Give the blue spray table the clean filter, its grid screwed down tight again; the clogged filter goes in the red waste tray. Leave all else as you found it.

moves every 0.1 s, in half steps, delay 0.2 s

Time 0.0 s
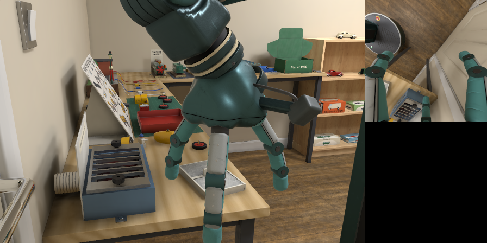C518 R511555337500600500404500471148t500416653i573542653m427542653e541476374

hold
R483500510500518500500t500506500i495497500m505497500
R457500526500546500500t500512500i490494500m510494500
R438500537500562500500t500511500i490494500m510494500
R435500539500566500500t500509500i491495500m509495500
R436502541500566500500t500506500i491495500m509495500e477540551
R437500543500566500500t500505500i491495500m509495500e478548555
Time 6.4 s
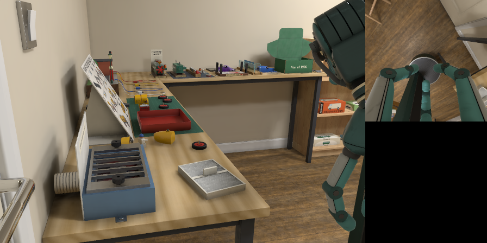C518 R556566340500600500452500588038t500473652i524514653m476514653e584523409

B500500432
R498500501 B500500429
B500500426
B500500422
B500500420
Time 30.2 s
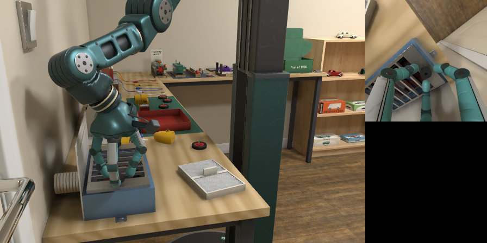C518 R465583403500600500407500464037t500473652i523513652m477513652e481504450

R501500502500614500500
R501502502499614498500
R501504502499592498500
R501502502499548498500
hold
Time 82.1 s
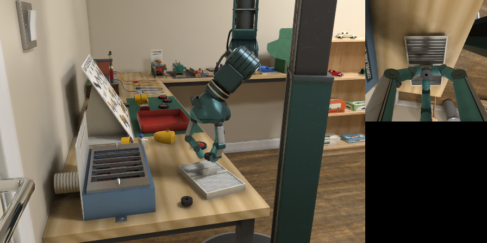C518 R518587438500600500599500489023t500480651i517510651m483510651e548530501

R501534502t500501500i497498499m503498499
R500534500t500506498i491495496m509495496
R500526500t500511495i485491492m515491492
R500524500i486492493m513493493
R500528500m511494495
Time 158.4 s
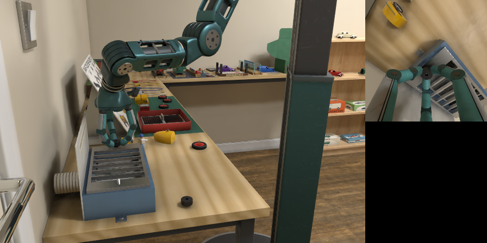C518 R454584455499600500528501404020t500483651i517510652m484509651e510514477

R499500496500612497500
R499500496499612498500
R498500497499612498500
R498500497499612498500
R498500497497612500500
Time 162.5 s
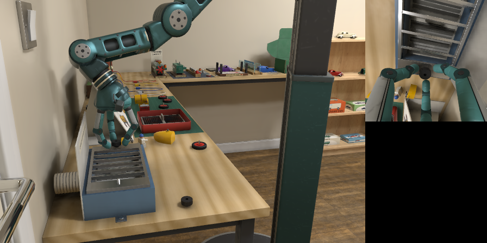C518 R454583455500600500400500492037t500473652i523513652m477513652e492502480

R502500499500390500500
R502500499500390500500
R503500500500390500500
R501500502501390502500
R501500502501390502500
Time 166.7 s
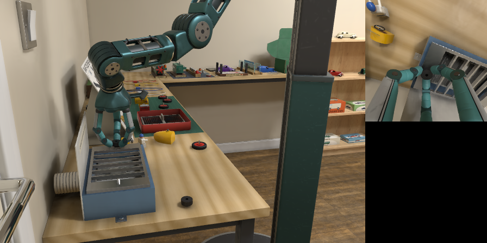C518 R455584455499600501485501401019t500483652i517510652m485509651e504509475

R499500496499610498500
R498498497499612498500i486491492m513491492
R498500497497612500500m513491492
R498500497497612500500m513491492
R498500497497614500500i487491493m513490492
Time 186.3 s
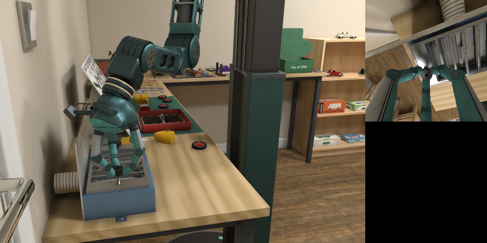C518 R466579403500600500561500579019t500482651i516509652m485509651e501526479

hold
R500506500
R500512500
R500514500
R499512498
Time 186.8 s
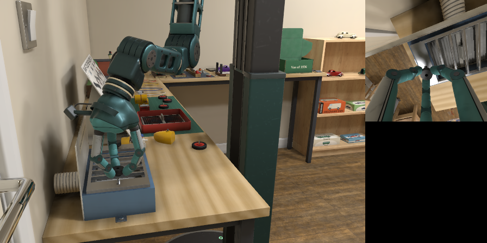C518 R466580403500600500561500579019t500482651i516509652m485509651e501526479

hold
hold
hold
R501502502
R500506500
R500508500502500499500
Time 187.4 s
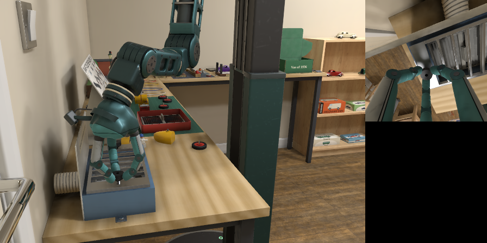C518 R466582403500600500561500579019t500482651i516509652m485509651e501526479

R499506498502508499500
R500504500500544500500i486490492m513493494
R500502500500584500500i486490492m514492493
R502502499500604500500i486490492
R502502499500610500500i486490492
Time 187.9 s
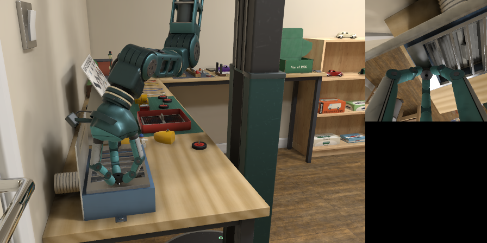C518 R466583403501600500583499556019t500482651i516509652m484509652e501525475

R502502499500612500500i486490492
R502502499500612500500i486490492
R502502499502610499500i486490492
R502500499502612499500i486490492
R500500497502612499500i486490492
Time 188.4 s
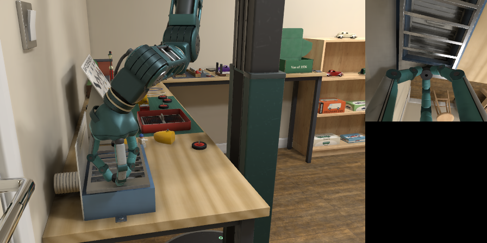C518 R466584403500600499591500458019t500482651i516509652m485509652e499517459

R502502496502612499500i486490492
R500500497499612498500i486490492m513493493
R500500497499610498500i486490492m513493493
R500500497498612497500i486490492
R500500497496612498500i486490492
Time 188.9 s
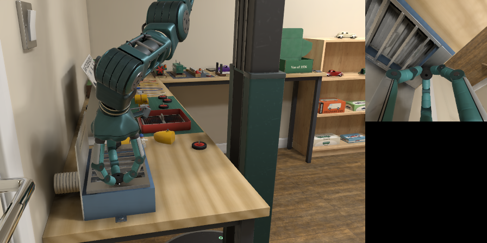C518 R466584403499600499521500402019t500482651i516509652m485509652e489501443

R500500497498612497500i486490492
R499500496500612497500i486490492
R499500496499614498500i486490492
R499500496496612498500i486490492
R499500496496612498500i486490492
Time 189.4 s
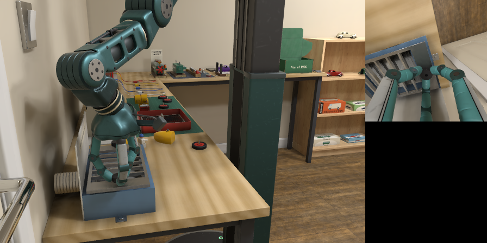C518 R466583403499600501426500432019t500482652i516509652m485509652e481500446

R498500497496614498500i486490492
R498500497497612500500i487490492
R499500498497612500500i487490492
R499500498497612500500i487490492m514492493
R499500498497612500500i487490492
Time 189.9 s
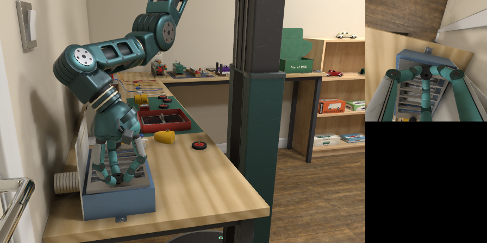C518 R466584403499600501404499528019t500482652i515509651m484509652e485516464

R499500498498612501500i487490492
R500500500500612500500i487490492
R500500500500610500500i487490492
R500500500498604501500i487490492
R500500500498570501500i487490492
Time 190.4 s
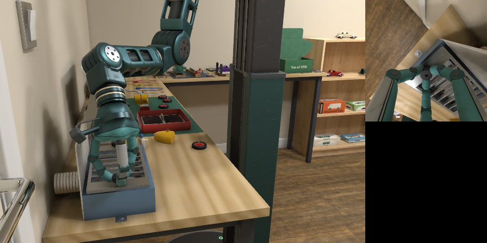C518 R466584403500600501476499597019t500482651i516509651m484509652e496525477

R500500500498528501500i487490492
Ri487490492
Ri487490492
Rt500510496i489491494m512493494
Rt500504499i495496498m505497498
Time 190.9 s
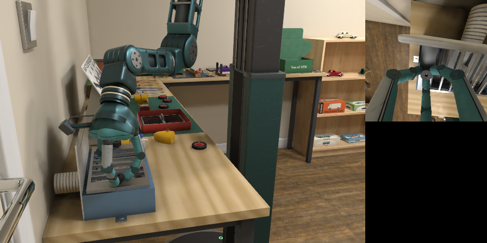C518 R466584403500600500518500598019t500482651i516509651m484509652e498526479

R500500500500498500500t500499500i501500500m499500500
R500500500500496500500t500499500
R500498500500490500500t500498500i501501500m499501500
R500498500502460499500t500498500i501501500m498501500
R500498500502422499500t500496500i504502500m496503500
R499498498500400500500t500494500i505503500m494503500
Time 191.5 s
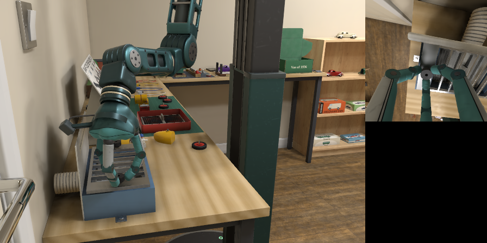C518 R466583403500600501496499600025t500479652i518510652m482511652e497525479

R497500500500392500500
R497500500500390500500
R499500498499388498500
R499500498499390498500t500499500i501501500
R499498498500390500500
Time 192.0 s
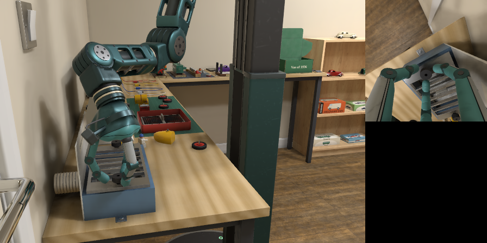C518 R466583403499600500419499558037t500474652i523513652m477513652e488519468

R502498499500390500500
R502500499502390499500
R500500500502390499500
R500498500500390500500
R503498500500390500500
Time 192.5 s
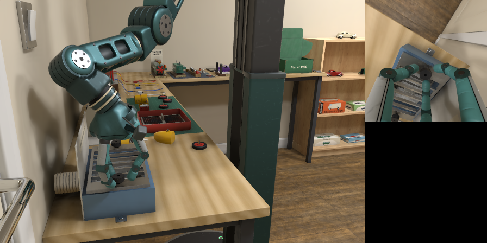C518 R465583403500600500408500460038t500473652i524514652m476514652e480504450

R503500500498390501500
R502500499498390501500
R501500502501390502500
R500498500503390500500
R501500502503392500500
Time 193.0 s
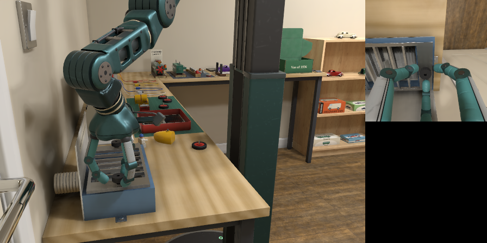C518 R466583403500600499487499401038t500473652i524514652m476514652e486499442

R500500500500390500500
R501502502498390501500
R501500502500390503500
R502500503501390502500
R501500502500390500500
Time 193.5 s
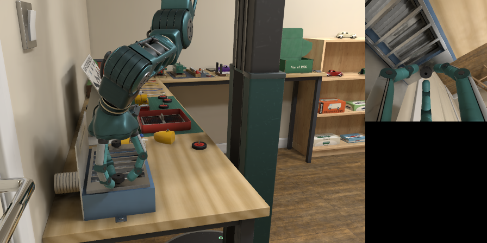C518 R466583403500600500584500446038t500473652i524514652m476514652e497513454

R501502502500390500500
R500500503500390500500
R500500503500390500500
R498500501498392501500
R498502501498394501500
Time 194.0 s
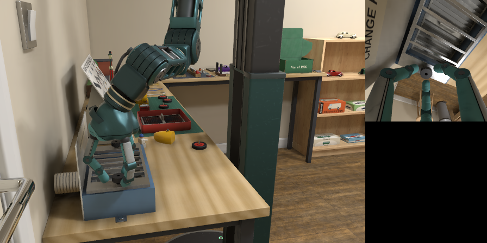C518 R466583403501600501594499534038t500473652i524514652m476514652e501523472

R498502501498422501500
R497500500498466501500
R499500498500492500500
hold
hold
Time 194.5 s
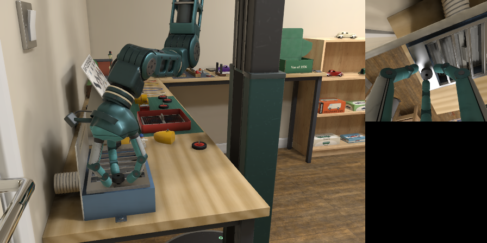C518 R466583403500600500562500579038t500473652i524514652m476514652e501526478

Rt500505500i495497500m505497500
Rt500511500i490494500m510494500
Rt500502500i499499500m502499500
Rt500505498i493496497m507496497
Rt500507496i489493494m511494494
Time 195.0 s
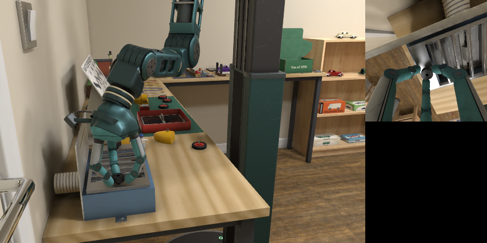C518 R466583403500600500562500579025t500480652i518511653m482510653e501526478

Rt500513495i483490492m516490492
Rm515491492
Ri485491492
R500500500500526500500t500508496
R501500502500570500500
R501500502500598500500
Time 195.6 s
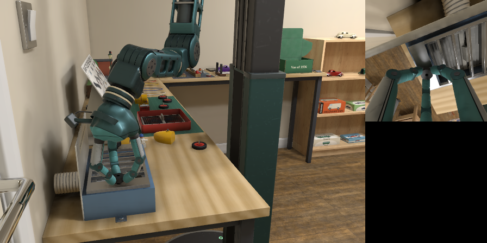C518 R466583403500600500564500577020t500483651i517510652m484509651e501525478

R501500502500608500500
R501500502500610500500
R501500502500612500500
R503500500502612499500
R502500499502612499500
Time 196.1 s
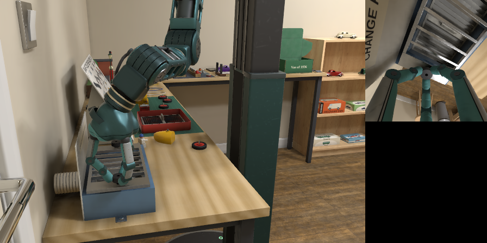C518 R466584403500600499600500496020t500483651i516509651m484509651e500520465

R502500499502612499500
R502500499502612499500
R502500499499612498500
R502500499499610498500
R502500499499610498500
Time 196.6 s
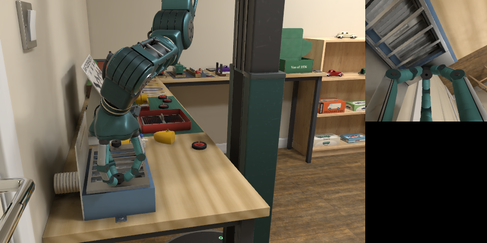C518 R466584403499600499537500407020t500483651i516509651m484509651e492506447

R502500499499612498500
R502500499498612497500
R500500497499612498500
R500500497499612498500
R500500497499610498500
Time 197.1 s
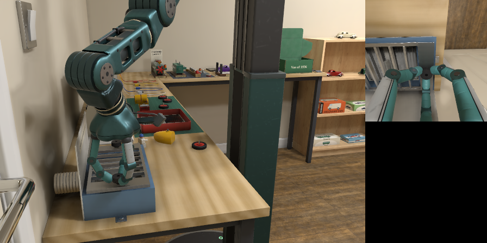C518 R466584403499600499448499415020t500483651i516509651m484509651e482498443

R500500497499610498500
R500500497499610498500
R500500497500612500500
R499500498498612501500
R499500498498610501500
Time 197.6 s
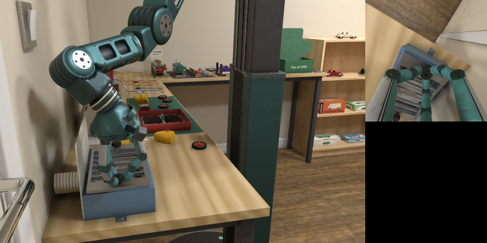C518 R466584403500600501400500501020t500483651i516509651m484509651e483512459

R499500498498610501500
R499500498500612500500
R499500498500612500500
R500500500498610501500
R500500500498608501500
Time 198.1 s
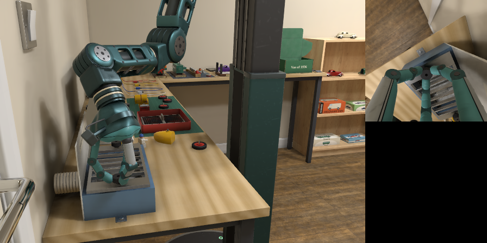C518 R466584403500600501450499586020t500483650i516509651m484509651e493523475

R500500500498586501500
R500500500498544501500
hold
hold
R500500500500498500500t500507497i488494494m512493494
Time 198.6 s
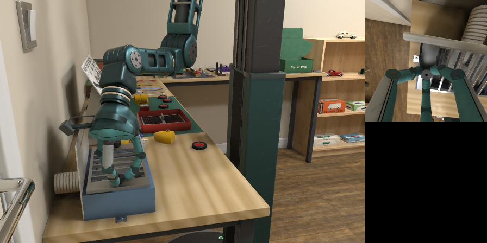C518 R466584403500600500518500598020t500483650i516509651m484509651e498526480

Rt500503499i496497498m505497498
R500498500500496500500t500499500i501500500m499500500
R500498500500486500500t500499500
R498498501502452499500t500498500i501501500m499501500
R498498501502416499500t500498500i501501500m498501500
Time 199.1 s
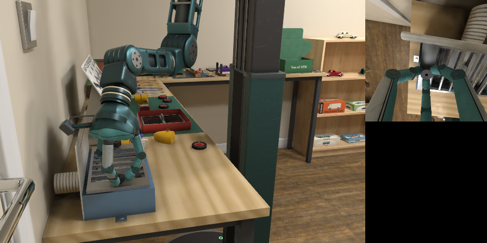C518 R466583403500600500515500599023t500481651i518510652m483510652e498526479

R500498500500396500500t500495500i504502500m495503500
R500500500500390500500t500494500i504502500
R499500498500390500500t500495501i504502500m496502500
R499500498499388498500
R499500498499388498500
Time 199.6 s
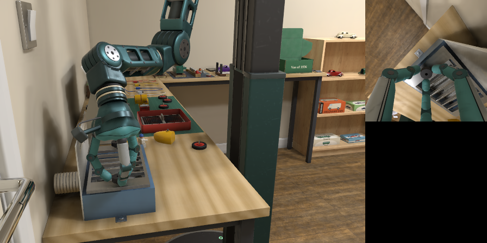C518 R466583403499600501437499578033t500475651i521512652m479512652e489521471

R499500498500390500500t500499501m499501501
R500498500500392500500
R500498500502390499500
R502498499502390499500
R502500499500390500500
